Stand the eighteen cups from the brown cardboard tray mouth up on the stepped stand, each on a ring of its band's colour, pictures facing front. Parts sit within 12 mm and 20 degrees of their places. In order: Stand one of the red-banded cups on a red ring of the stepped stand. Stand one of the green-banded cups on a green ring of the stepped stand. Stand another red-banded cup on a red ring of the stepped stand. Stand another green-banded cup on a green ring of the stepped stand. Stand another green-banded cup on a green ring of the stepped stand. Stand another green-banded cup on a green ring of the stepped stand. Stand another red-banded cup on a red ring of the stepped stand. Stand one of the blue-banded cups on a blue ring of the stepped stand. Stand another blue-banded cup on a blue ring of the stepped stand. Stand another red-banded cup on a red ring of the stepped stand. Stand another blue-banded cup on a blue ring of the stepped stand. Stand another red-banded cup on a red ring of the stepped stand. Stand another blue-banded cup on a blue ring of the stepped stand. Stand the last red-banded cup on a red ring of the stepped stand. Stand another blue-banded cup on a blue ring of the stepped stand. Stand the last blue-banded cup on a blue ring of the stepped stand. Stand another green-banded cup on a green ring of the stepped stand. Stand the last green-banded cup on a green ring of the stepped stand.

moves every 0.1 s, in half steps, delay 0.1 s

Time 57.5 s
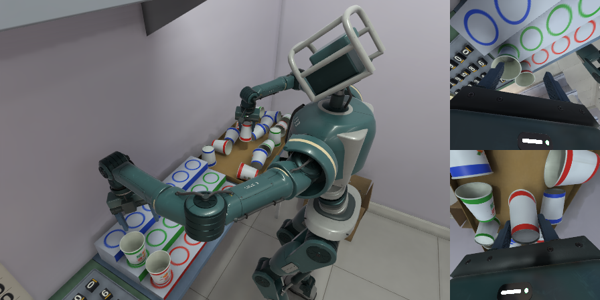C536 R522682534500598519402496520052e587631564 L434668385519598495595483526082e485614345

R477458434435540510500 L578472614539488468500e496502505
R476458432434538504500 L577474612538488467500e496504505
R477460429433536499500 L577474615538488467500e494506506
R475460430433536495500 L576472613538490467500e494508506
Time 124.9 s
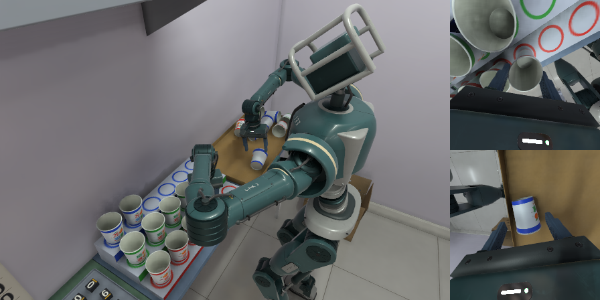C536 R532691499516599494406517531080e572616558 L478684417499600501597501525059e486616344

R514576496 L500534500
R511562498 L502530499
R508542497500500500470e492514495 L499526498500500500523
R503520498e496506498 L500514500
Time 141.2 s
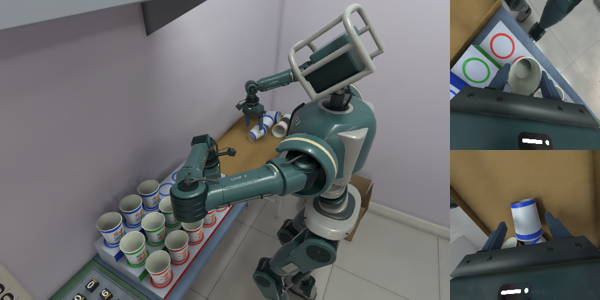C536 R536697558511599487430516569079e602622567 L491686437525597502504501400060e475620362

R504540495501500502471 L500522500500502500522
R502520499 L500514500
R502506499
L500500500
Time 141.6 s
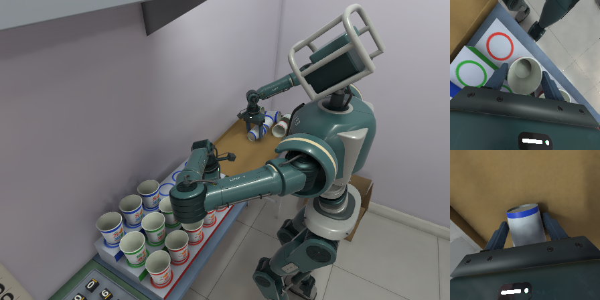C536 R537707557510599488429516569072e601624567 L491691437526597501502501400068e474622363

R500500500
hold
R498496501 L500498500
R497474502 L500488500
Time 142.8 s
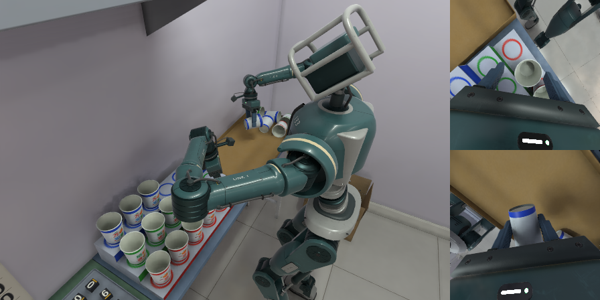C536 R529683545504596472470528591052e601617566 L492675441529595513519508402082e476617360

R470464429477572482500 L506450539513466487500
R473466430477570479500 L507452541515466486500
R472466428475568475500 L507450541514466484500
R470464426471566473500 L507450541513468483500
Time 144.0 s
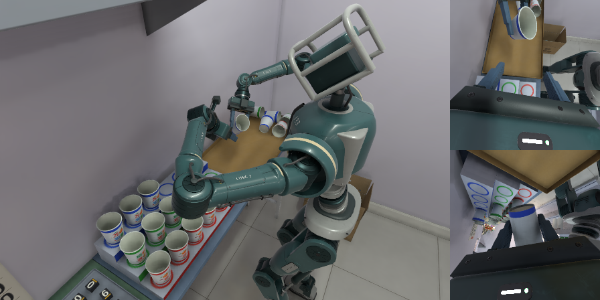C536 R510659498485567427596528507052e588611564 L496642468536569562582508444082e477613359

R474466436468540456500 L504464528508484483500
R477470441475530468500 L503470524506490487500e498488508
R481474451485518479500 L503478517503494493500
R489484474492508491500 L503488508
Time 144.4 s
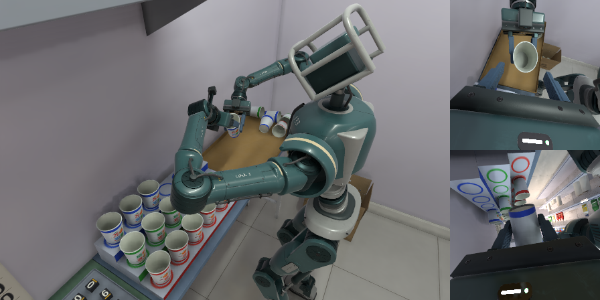C536 R505652486482555418597498477052e582609561 L497634473537561570589500454082e476611361

R495494492
L501500502
hold
hold
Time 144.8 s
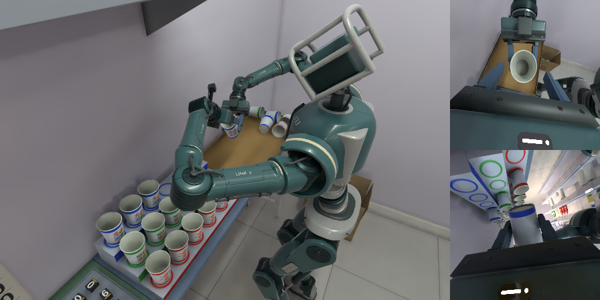C536 R503650481480552417595490471052e580608560 L498632475536560571590499455082e476610362

hold
L501510509499502498500
L504520518497504495500
L509526525495502496500
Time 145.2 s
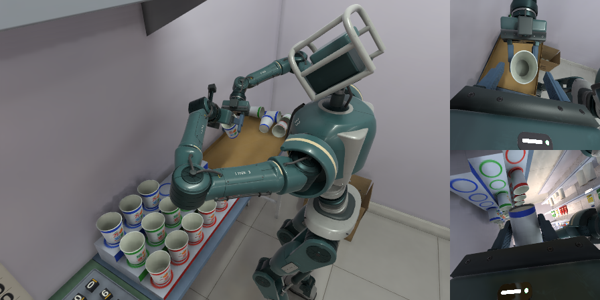C536 R503650480480552417595491472052e580608561 L498634476538560570589497454082e476610363

L513526528496502498500
L514522522
L511516517499500498476
L506508510
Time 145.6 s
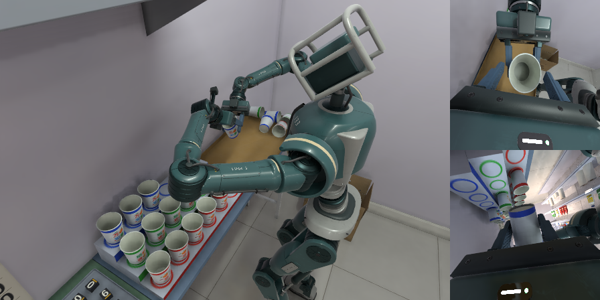C536 R503650481480552417595491472052e580608561 L501639482540561568588495453081e473611369

hold
hold
hold
hold
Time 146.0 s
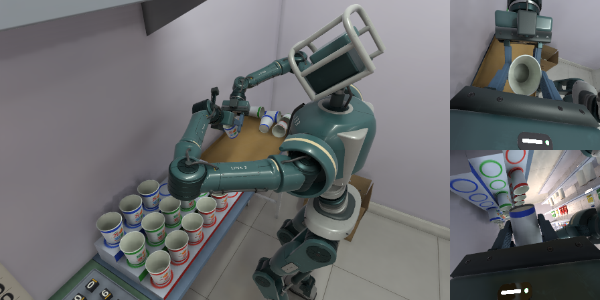C536 R503650481480552417595491472051e580608561 L501639483540561568588494453060e473611371

R500500500500500500523
hold
hold
hold
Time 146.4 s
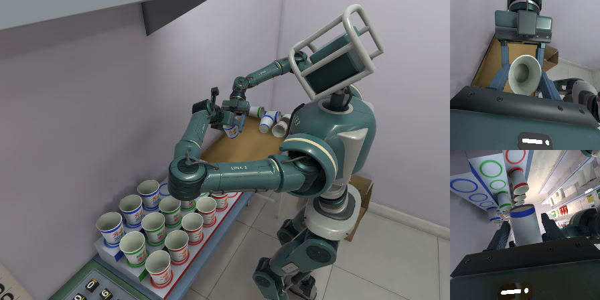C536 R503650481480552417595491472069e580608560 L501639483540561569588494453059e473611371

R502498503 L499498498
R509488525 L493490488
R518482552502500499500 L484480475
R543498579512500497500 L467482462497496502500
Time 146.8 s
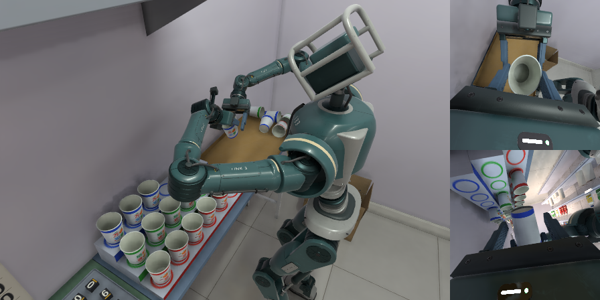C536 R503649483480552417595491472074e582608561 L500639481540561568588494453060e473611370

R566522598524500492500 L447490453491492501500
R579540604531502490500 L430506449485484502500
R585550605536502489500e590490508 L420522448479478504500e515492464
R589554605537502491500e588498504 L414532450476472503500e515490472
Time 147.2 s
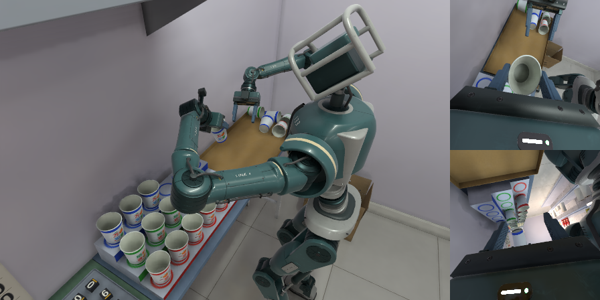C536 R518654505482567428594491468074e598606564 L487637470533567567592492462060e476611361

R588556603539500490500 L416536453479472504500
R587558606538500488500 L414538453480470506500
R586556604538502488500 L414538453480470506500
R586554604539502490500 L415538454481470507500
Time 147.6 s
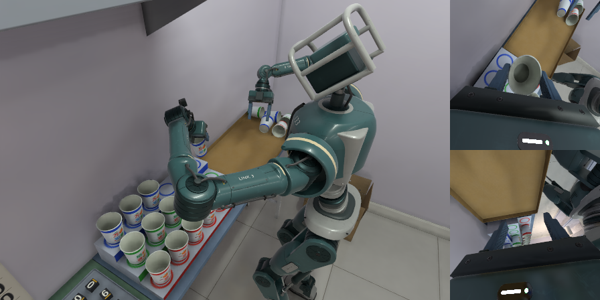C536 R537665528487585449593494465074e617609564 L469645460517578561598491485060e479610356

R588554607540502489500 L415538454482468509500
R588554607539502487500 L415538454484466508500
R588552607538502488500 L415540454486468508500e505500492
R587550606539500490500 L422542459488472507500e502500496
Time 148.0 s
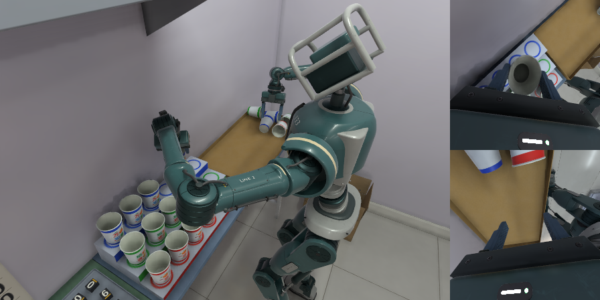C536 R556677551493597475592497462074e634617561 L450653450499585552599495510060e480611353

R581548600537500491500 L436540465493476507500e501506497
R565538582528502492500 L461540479496484505500e501506497
R549528559517502494500 L483538492e501506497
R526514533510500496500 L496522498e498508501
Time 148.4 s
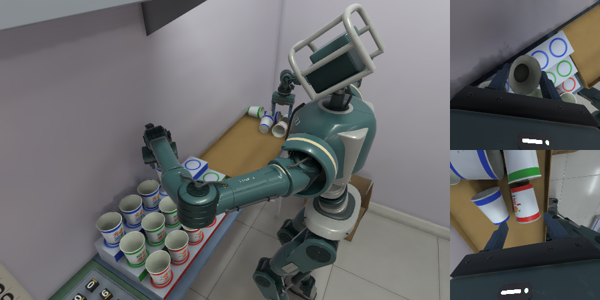C536 R571685569498600496592500460074e646627555 L439661444488587547597500524060e480612352

L499508498
R501500502 L500500500
hold
hold
hold
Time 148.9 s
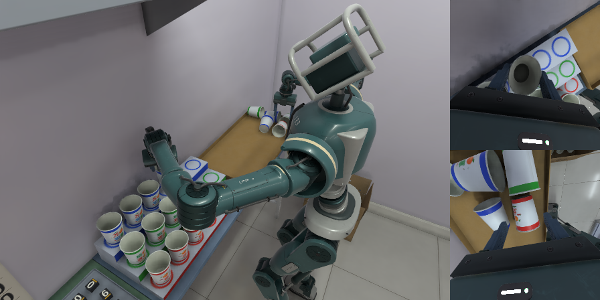C536 R575687573500600500592500460074e648628554 L438664443488587547597500525060e480613352

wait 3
R496528498 L504510500498500501500
R493558497502500499500e488486510 L506522499497500499500
R497574499e484486512 L503530498496498498500
R498578501e481490512 L501534497496498498500
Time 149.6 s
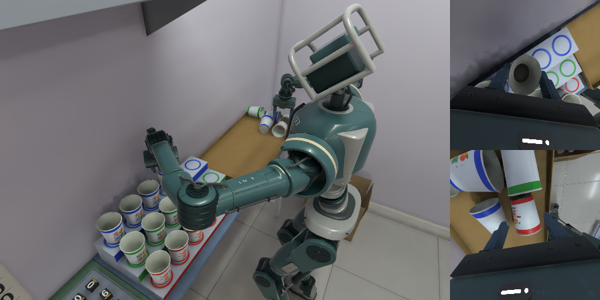C536 R574693573500600500592500460074e647627555 L439666443488588546597501525060e480614352

R500564500503500501500 L501532497
R500540500503500501476 L500524500500500500523
R500520500 L500514500
hold
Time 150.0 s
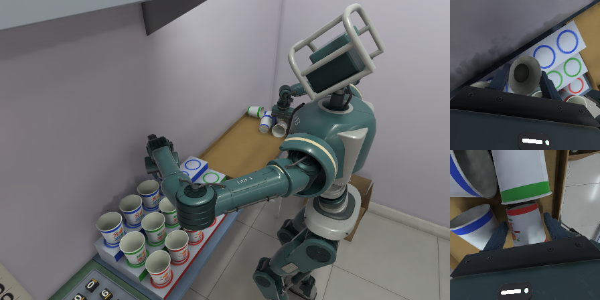C536 R574706573500600501592500461073e643625557 L439673443488589545597500526060e480615353

hold
hold
hold
R500496500 L500494500
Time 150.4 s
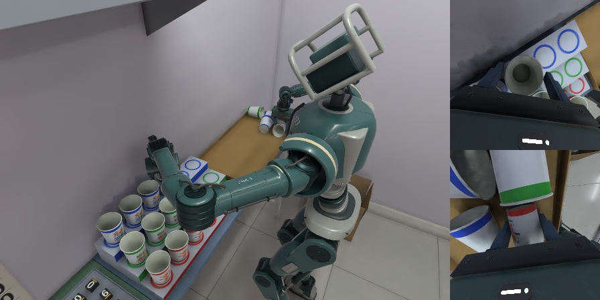C536 R574707573500600501592500460055e643625557 L439674443488589545597500526083e479615353

R500474500 L500472500
R498448497498502501500 L506446506499504498500
R486422481492504503500 L538436530497514492500
R470408460486506504500 L572438559496524486500
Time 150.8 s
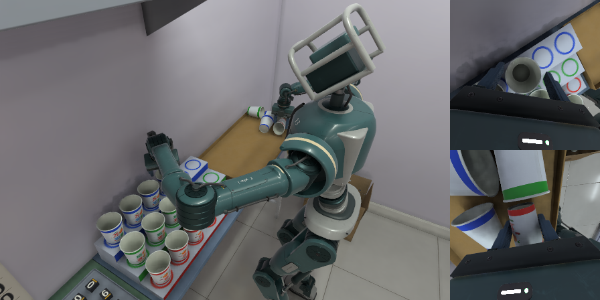C536 R573701572500600501592501460052e645626556 L439667443489589545597500524083e480614353

R450420432477512505500 L594454578497530483500e478468556
R435438411467516507500 L602472584500532481500
R425448399462518507500 L609482587501536478500
R423458395461518506500 L609484587503536479500
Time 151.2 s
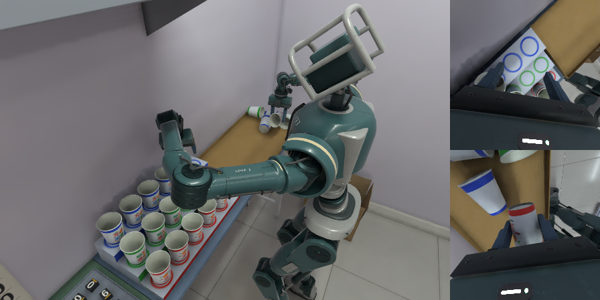C536 R563684559495599485588498453051e641623558 L458657459509590543599488504083e476608364

R421460393458518505500 L609484587506534480500
R420460394458518505500 L607482589508534479500e485496585
R421460396460516504500 L606482587508532479500e489502587
R421458393459516502500 L607480589511532479500e492512590
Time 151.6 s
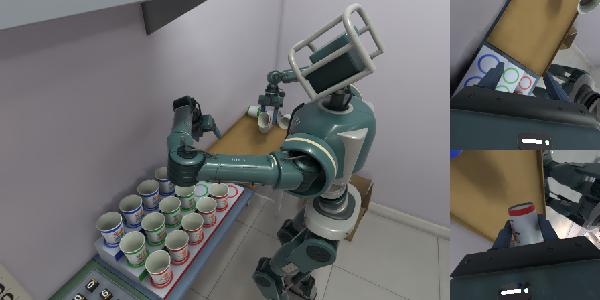C536 R547675536487590458581486444051e629618563 L482653478534585540594474477083e471608382

R424460397459516502500e432496512 L606480587515530479500e497522594
R425462403461514501500 L601480583515528479500e502526591
R440468422472510501500 L582486567511520484500e507516576
R455476443484506501500 L557490549508512490500e508512554
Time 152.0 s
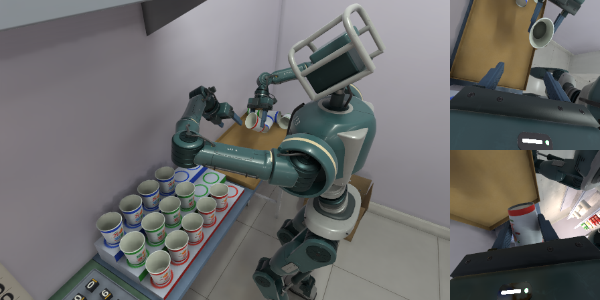C536 R530666514481574436576469442052e614616566 L505649496555575536581463454083e471611402

R478490472493504500500 L528494525e504508526
R492498491 L510498508e501502506
R499500498 Le500498496
hold
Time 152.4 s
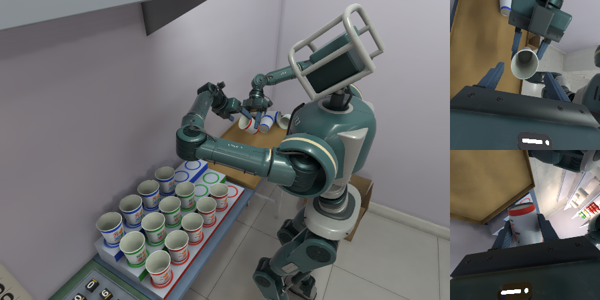C536 R524663507479570431574465442052e608615566 L513648503560571536576461448083e472613410

L500502500
L505512504499502498500
L513520509
L521526511497502499500
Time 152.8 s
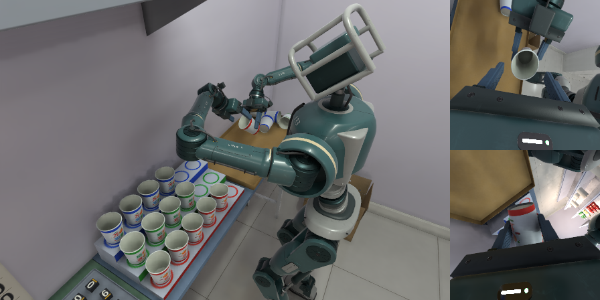C536 R524663506479570431574465442052e608614566 L514649504561571535576461448083e472613410

L526528512497502499500
L522526512
L517520508500500500476
L509510504500500500500
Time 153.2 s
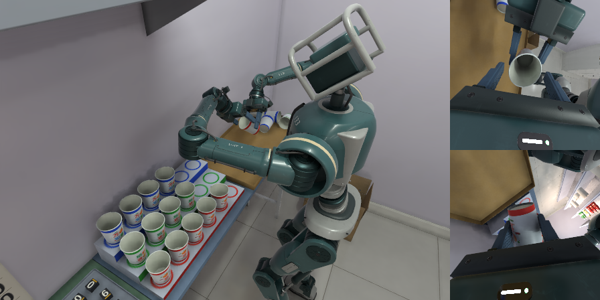C536 R525663507479570431574465442052e608614566 L519654506562571533575460448083e473615414

hold
hold
hold
hold
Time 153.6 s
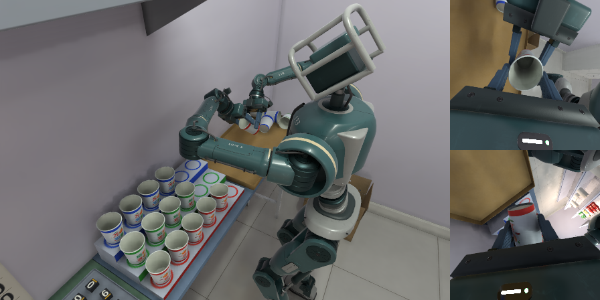C536 R525663506479570431574465442051e608614566 L520656507562571533575460448060e473616415

R500500500500500500524
hold
hold
hold
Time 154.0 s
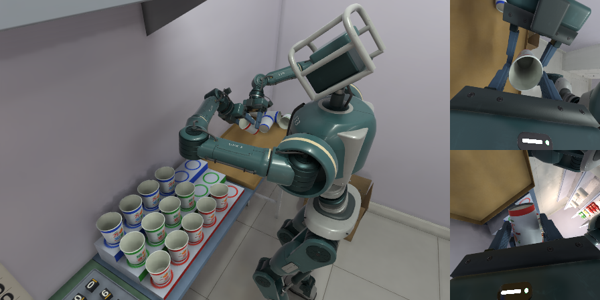C536 R525663506479570431574465442060e608614566 L520656507562571533575460448060e473616415

hold
hold
R501498502 L497498499
R501492509 L482482490
R504484518 L467468478502504503500
